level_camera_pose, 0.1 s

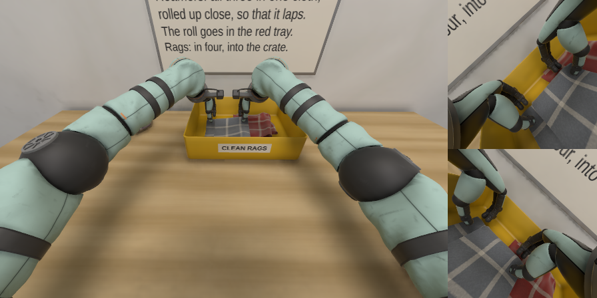R 67 285 519, -13 99 5, -11 -7 99, 23, tips 13 22 104, 18 57 105, 4 57 106. L -43 285 519, 13 99 5, -13 7 -99, 22, tips 13 -22 104, 18 -57 105, 3 -57 105. Base. Head 0 18. Camera 322, 0 64 76, 100 0 0
R517571380487599505489493599023t500500500i500500500m500500500 L489571380513599505487507401022t500500500i500500500m500500500 B500500500 E500500

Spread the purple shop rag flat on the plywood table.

R517571379487599505489493599023m500500499 Lm500499500
